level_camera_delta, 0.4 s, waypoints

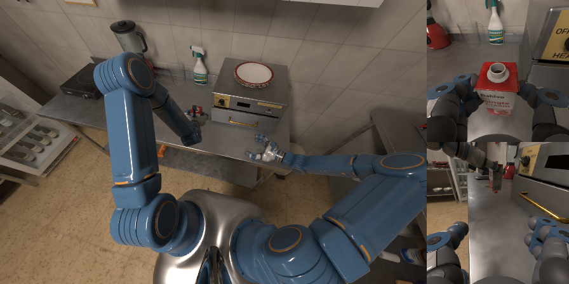R 212 642 369, -81 21 55, 56 0 83, 85, tips 0 -55 116, 15 53 117, -15 53 117. L -93 581 531, 0 38 92, 100 2 -1, 47, tips 0 36 116, 16 -35 117, -15 -32 117. Camera 729, 0 85 52, 100 0 0

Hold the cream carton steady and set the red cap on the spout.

R500500500500500500501t500499500i500500500m500500500 L622509422500549500485t500491498i499510497m500503499
